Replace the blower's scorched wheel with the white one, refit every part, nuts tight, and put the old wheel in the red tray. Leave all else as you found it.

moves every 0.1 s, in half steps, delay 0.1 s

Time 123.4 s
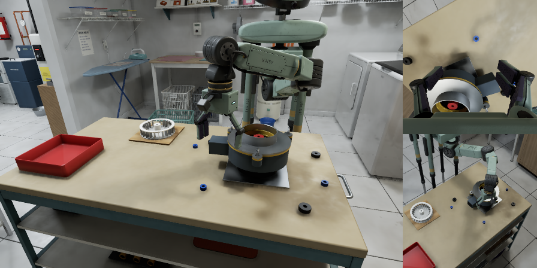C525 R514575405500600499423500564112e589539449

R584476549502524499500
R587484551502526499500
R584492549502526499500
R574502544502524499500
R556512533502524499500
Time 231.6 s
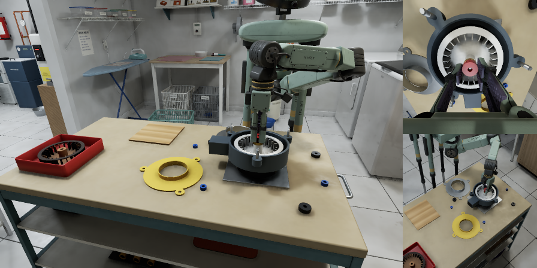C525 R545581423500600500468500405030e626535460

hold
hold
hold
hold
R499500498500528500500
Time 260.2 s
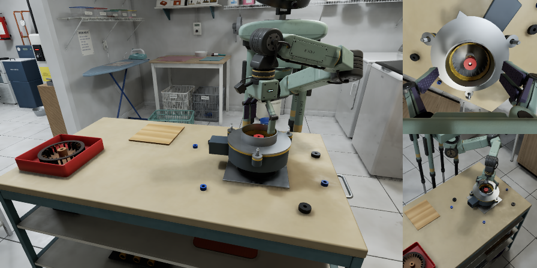C525 R544569422500600500468500595120e621534458

R434494462500474500460
R418508452500472500460
R411516448498472501460
R409524449498472501460
R413536449498474501460
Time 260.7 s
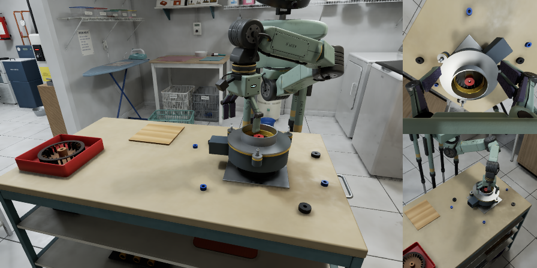C525 R524569411500600501446499584105e597533452

R418548450498474501460
R424562456498472501460
R434574462498472501462
R449586470498474501500
R464594478498474501500
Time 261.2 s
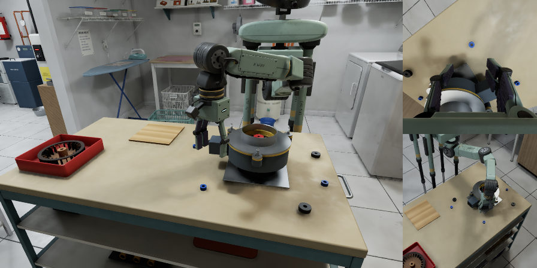C525 R504584399500600501426499567060e575543449

R476590484498472501500
R489576491498472501500
R495550497498478501500
R500522500
hold
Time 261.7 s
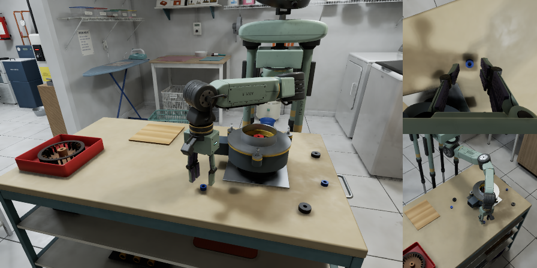C525 R499602396500600500413500549045e574550447

hold
R500510500
R500522500
R500524500
R500518500
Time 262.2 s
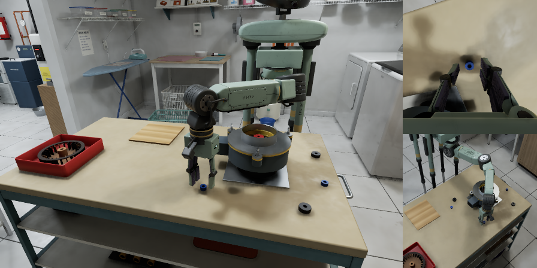C525 R499605396500600500413500549045e575551447

R500510500
hold
hold
R500500500500500500464
hold
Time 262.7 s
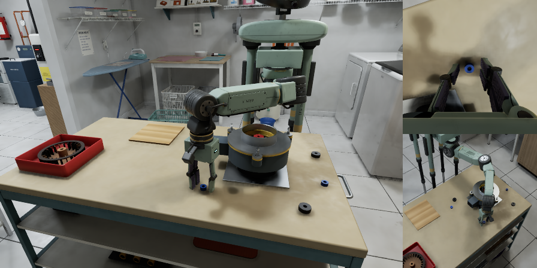C525 R499608396500600500413500549045e575553446

hold
hold
hold
hold
hold
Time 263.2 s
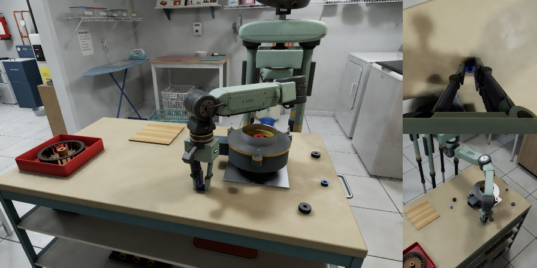C525 R499608396500600500413500549018e575553446

hold
hold
hold
hold
hold
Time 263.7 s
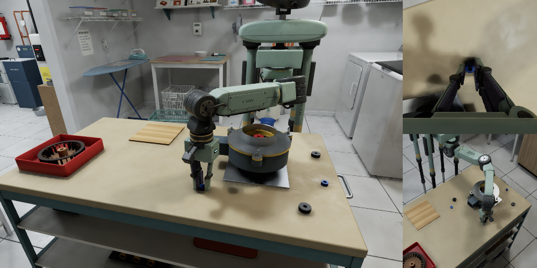C525 R499608396500600500413500549017e575553446

R502478499500492500500
R502452499500482500500
R508428500500476500500
R515412502500472500500
R530410501500468500500
